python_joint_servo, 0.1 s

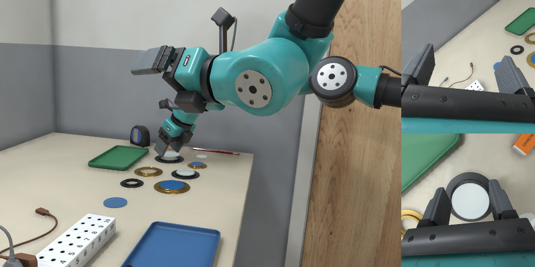R joints -1 80 27 151 -46 16, 932 -125 34, 48 -4 -88, -9 -100 0, 59. L joints -3 25 128 1 -54 124, 649 264 279, 99 -10 -13, -16 -80 -58, 94. Camera 283 725 333, 52 -82 -23, -84 -54 6
right.servo_j([-0.017, 1.393, 0.476, 2.644, -0.810, 0.275])
right.gripper.move(0.059)
left.servo_j([-0.061, 0.438, 2.229, 0.013, -0.939, 2.163])
left.gripper.move(0.094)

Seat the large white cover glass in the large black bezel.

right.servo_j([-0.015, 1.424, 0.416, 2.670, -0.858, 0.248])
right.gripper.move(0.056)
